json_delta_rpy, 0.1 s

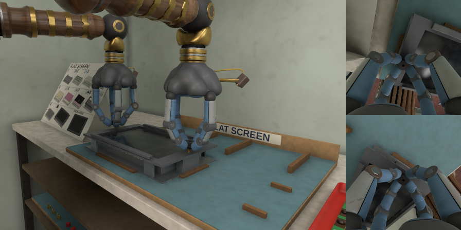R 540 -123 864, 0 0 -100, -100 8 0, 19, tips 0 -20 178, 20 0 178, 0 19 177, -19 0 177. L 515 181 863, 0 0 -100, 93 -36 0, 19, tips 0 19 178, 19 0 178, 0 -20 178, -19 0 178. Camera 145 -500 1026, 66 73 -18, 75 -67 2

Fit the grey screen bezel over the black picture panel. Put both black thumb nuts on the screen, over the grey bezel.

{"right": {"position": {"x": 0.3, "y": 0.6, "z": 0.1}, "grip": 0.02, "middle": {"middle_x": 1.2, "middle_y": -0.1, "middle_z": 1.1}}, "left": {"position": {"x": 0.6, "y": 0.5, "z": -0.3}, "grip": 0.02}}
